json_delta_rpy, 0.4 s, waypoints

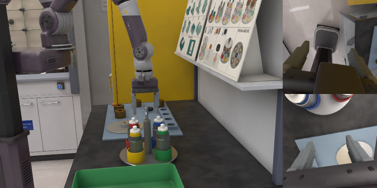R 14 -565 122, 0 0 -100, -35 94 0, 73. L 413 4 231, 0 0 -100, 0 -100 0, 94. Base. Camera -1024 -873 442, 93 29 -23, 29 -96 -4

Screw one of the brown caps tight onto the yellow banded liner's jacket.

{"right": {"position": {"x": 112.0, "y": 92.7, "z": -18.2}, "rotation": {"roll": 0.4, "pitch": -0.1, "yaw": 1.4}}, "left": {"position": {"x": 0.1, "y": -0.2, "z": 0.0}}, "base": {"forward": -0.1, "left": 0.0, "turn_left": 0.0}}
